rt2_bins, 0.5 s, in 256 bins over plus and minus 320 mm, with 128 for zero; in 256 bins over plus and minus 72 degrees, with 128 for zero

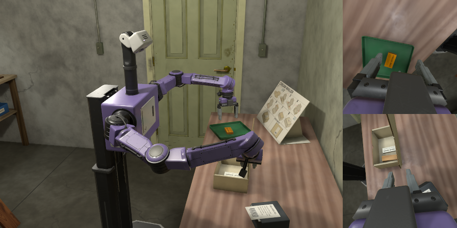R 635 -214 1033, -3 64 -77, 100 1 -3, 35. L 475 444 956, 7 -12 -99, -86 -50 0, 94. Base. Camera 670 -1407 1736, -27 89 -38, 96 28 -3

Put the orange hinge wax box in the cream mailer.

0 128 128 128 128 128 128 161 126 146 128 128 129 118 0 128 128 128
